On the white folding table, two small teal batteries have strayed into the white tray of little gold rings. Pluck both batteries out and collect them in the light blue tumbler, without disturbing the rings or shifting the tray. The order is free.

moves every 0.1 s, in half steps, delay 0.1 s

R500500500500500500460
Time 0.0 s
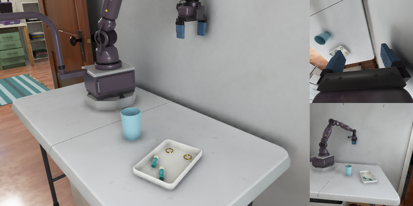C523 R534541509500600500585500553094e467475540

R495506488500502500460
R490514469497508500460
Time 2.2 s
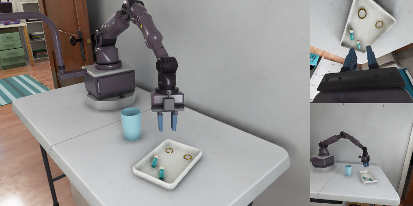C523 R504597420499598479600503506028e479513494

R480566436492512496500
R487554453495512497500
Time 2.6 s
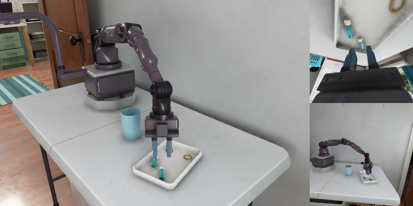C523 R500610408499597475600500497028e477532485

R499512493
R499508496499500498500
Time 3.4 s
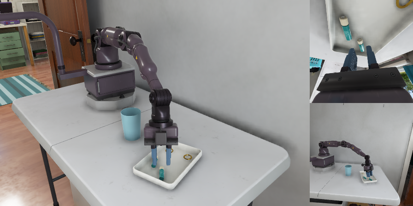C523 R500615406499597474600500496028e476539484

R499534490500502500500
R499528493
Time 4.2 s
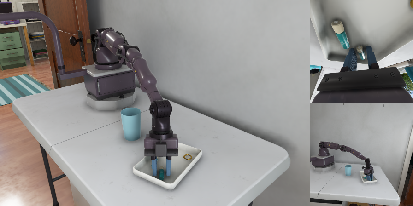C523 R500622404499597474600500495028e474551483

hold
hold
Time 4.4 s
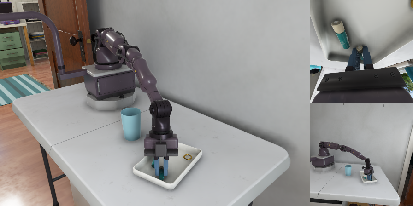C523 R500622404499597474600500495012e474551483

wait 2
R502480499
R501458502
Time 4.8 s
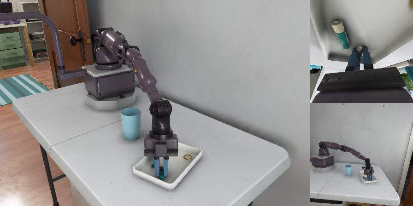C523 R500621404499597474600500495012e474550483

R496432514503500500500
R488418529507502499500
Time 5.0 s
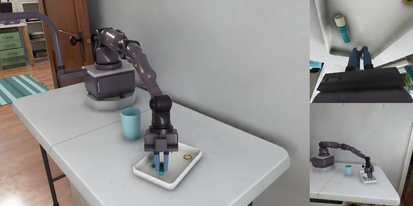C523 R499614405499597475600500495012e475541483

R480418548510502499500
R472430566513504500500
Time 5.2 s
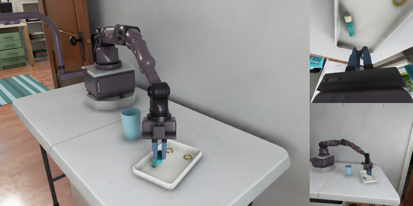C523 R498605410499597478600500495012e475528486

R465444579513504500500
R461456587513504500500
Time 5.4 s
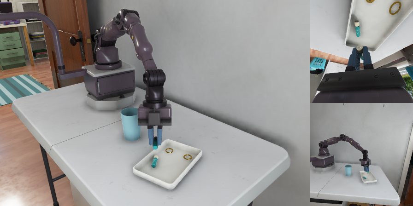C523 R494599418499598482600499493012e474515490

R459466592513502500500
R458472593512502498500
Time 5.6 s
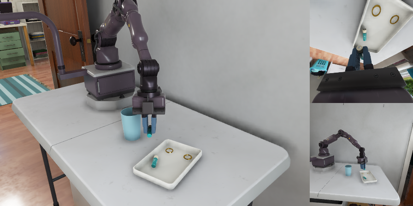C523 R491596425499599485600499492012e473510492

R456480594512504498500
R458488596513504500500
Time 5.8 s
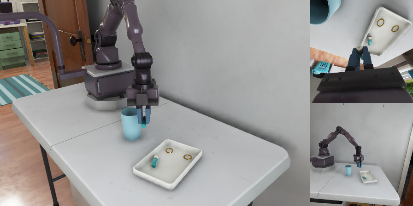C523 R485593437500599489600499491012e469498499

R458494596513504500500
R459498592511504501500
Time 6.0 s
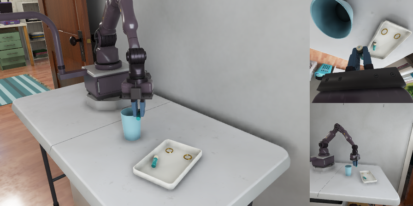C523 R481592448500600494599499490012e466492504

R466502575511502501500
R475504555510502499500
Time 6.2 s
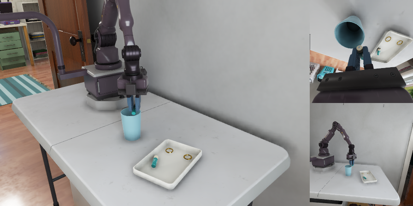C523 R478592455500600496599499489012e465490506

R484504534506502500500
R488502520
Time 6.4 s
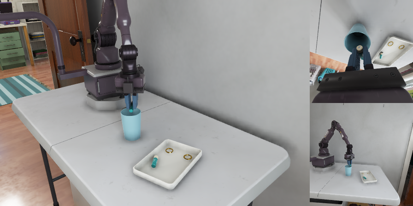C523 R475592460500600499599500488012e463487508

R493502511
R497502505
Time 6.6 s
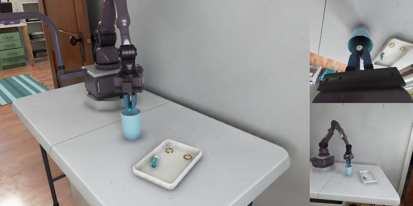C523 R475592461500600500599500488012e463487509

hold
hold
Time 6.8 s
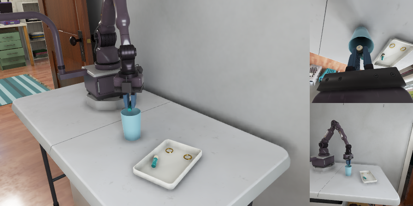C523 R474593462500600500599500488012e463486509

hold
R499520498
R499542498
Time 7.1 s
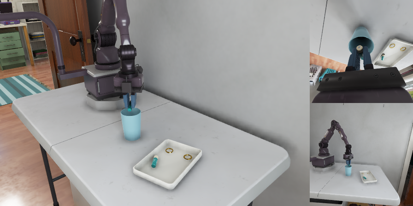C523 R474594462500600500599500488012e463487508

R499558498
R500562500
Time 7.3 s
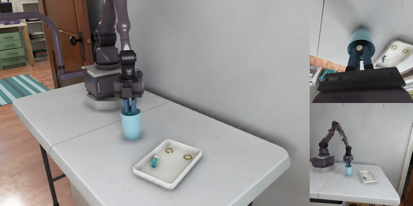C523 R474598461500600500599500488012e464489506

R500558500
R500548500
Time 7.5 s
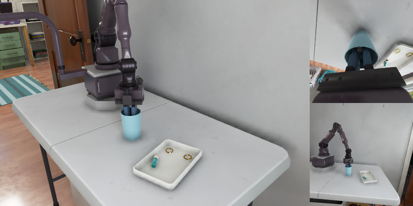C523 R474605462500600500599500488012e465493503

R500534500
R500522500500500500510
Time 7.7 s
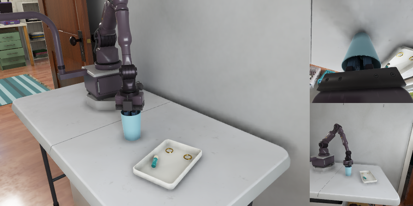C523 R474611462500600500599500488012e466497499

R500510500500500500504
hold
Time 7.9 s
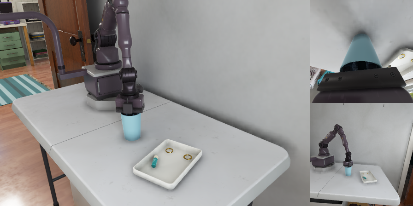C523 R474612461500600500599500488017e467498498

hold
hold
hold
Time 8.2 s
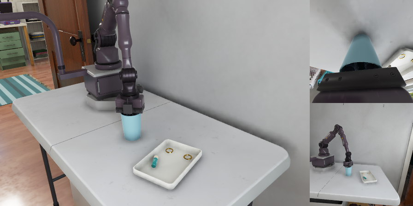C523 R474612462500600500599500488016e467498498

hold
R500480500
R500454500
R502426499
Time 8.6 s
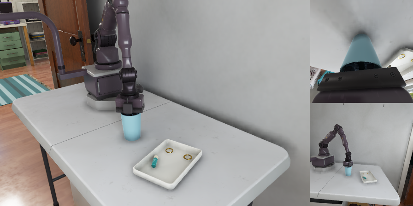C523 R474609462500600500599500488016e466495500

R502410496
R509416482
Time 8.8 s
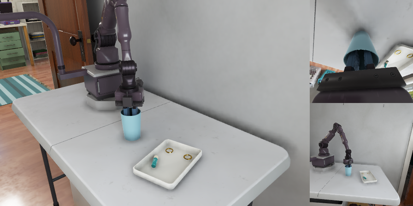C523 R474603461500600499599500488016e465492503

R518434462500502500503
R530462436
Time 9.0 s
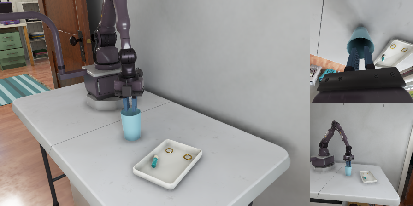C523 R476592459500600499599500488017e464487508

R540490417502504499500
R543516409502504499500
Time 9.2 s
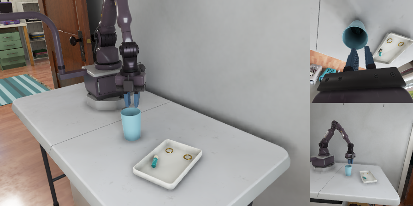C523 R479589451500600500599500487019e466491504

R543532409500504500500
R542546413498504501500
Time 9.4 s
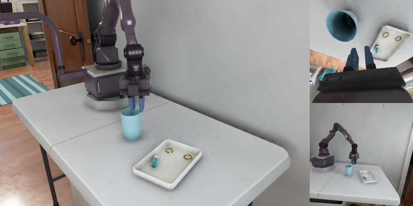C523 R482590444500600500599500485019e467495501

R540554417
R535564424499504498500
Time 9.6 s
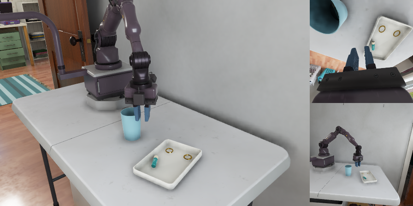C523 R488596432499600500599501484019e471509492

R532570432499504498500
R523564449499504498500
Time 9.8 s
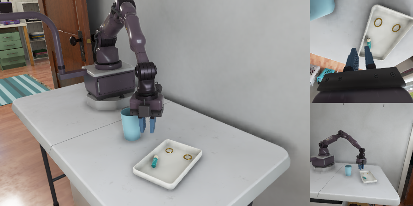C523 R492602425500600501598500482019e473521487

R516552466
R507536481
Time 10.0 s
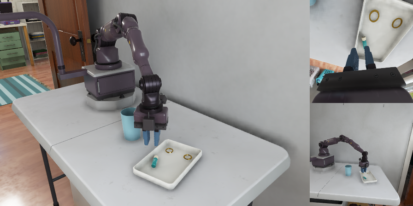C523 R494609420500600500598500481019e473530484

R505522491
R502512496
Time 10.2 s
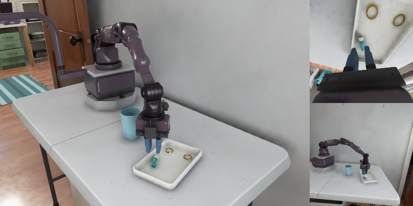C523 R495612418500600500598500481019e473533483

R500506497
hold
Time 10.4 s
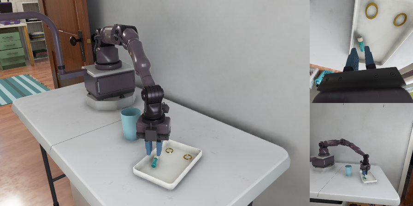C523 R495613418500600500598500481019e473534483

hold
R500518500
